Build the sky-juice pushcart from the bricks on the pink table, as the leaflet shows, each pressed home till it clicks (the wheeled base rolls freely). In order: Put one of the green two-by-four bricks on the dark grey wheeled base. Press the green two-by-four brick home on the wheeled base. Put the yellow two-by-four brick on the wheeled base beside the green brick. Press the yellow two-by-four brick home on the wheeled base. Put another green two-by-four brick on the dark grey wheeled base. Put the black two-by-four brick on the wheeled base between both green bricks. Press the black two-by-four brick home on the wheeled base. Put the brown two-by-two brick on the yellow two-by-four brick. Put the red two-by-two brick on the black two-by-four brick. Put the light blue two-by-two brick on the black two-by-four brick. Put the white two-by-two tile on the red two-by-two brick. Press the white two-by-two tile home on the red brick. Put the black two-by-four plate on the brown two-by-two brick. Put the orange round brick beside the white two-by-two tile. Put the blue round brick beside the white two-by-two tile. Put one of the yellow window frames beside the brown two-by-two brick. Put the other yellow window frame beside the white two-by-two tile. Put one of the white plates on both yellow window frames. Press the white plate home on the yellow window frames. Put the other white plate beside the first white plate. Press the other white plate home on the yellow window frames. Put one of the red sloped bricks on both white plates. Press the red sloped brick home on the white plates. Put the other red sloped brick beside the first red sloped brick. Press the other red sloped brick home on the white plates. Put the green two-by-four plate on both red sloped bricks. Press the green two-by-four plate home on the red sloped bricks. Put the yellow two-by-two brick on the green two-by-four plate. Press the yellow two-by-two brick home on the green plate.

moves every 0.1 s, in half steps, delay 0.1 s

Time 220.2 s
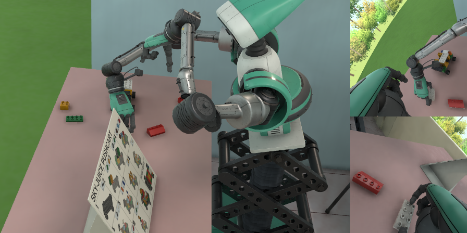C534 R478804670500600500546500411035t515512614i516580614m507545563r490543557l478542551e521745748 L501733663500600500588500453061t515505624i515402625m506456574r490460566l478461559e530720573

R490412555501514499500e515454546
R487414574501520499500e523458558
R485426587500522497500e527468559
R480440597500524497500e530474559
R480450602502524496500e533480557
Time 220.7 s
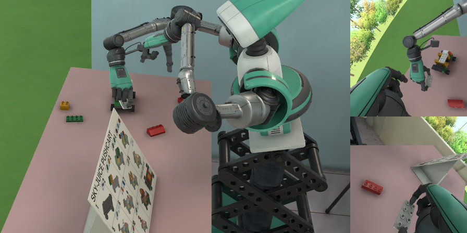C534 R475784685500600500534500406035t515512614i516580614m507545563r489543557l478542551e526735760 L501733663500600500588500453061t515505624i515402625m506456574r490460566l478461559e530719573

R479464608503526497500e534486555
R479476608503526497500e536492551
R481496601501524499500e532500544
R485514584500520497500e529506535
R489528559501514499500
